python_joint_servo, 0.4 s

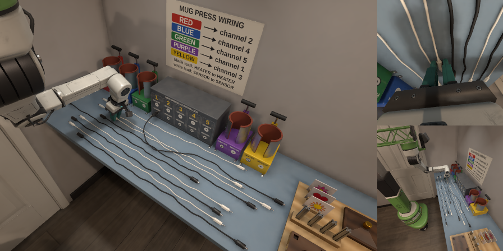R joints -84 45 90 92 -25 -95 -97, 717 253 16, 0 34 -94, -100 -1 0, 17. Torso joints 528. Base. Camera 228 -443 736, 63 36 -69, 55 -83 8
arm.servo_j([-1.464, 0.780, 1.570, 1.613, -0.436, -1.650, -1.692])
arm.gripper.move(0.017)
torso.move(0.528)
base.move(0.000, 0.000, 0.000)

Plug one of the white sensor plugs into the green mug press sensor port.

arm.servo_j([-1.466, 0.779, 1.572, 1.615, -0.435, -1.651, -1.693])
arm.gripper.move(0.002)
